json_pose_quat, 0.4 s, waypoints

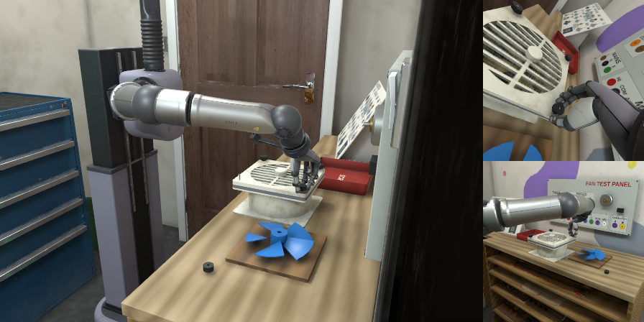R 597 -179 108, -1 -1 -100, 36 93 -2, 20, tips 12 22 105, 20 55 105, 5 56 105, -8 36 47. Base. Camera 803 -1007 463, -38 86 -33, 91 41 0
{"arm": {"position": [0.597, -0.179, 0.108], "rotation": [0.002, -0.181, -0.983, 0.008], "gripper": 0.020, "thumb": [0.012, 0.022, 0.105], "index": [0.020, 0.055, 0.105], "middle": [0.005, 0.056, 0.105], "ring": [-0.008, 0.036, 0.047]}, "base": [0.000, 0.000, 0.000]}

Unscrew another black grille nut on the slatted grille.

{"arm": {"position": [0.596, -0.177, 0.109], "rotation": [0.000, -0.561, -0.828, 0.001], "gripper": 0.028, "thumb": [0.013, 0.019, 0.105], "index": [0.020, 0.060, 0.105], "middle": [0.005, 0.059, 0.105], "ring": [-0.008, 0.033, 0.053]}}
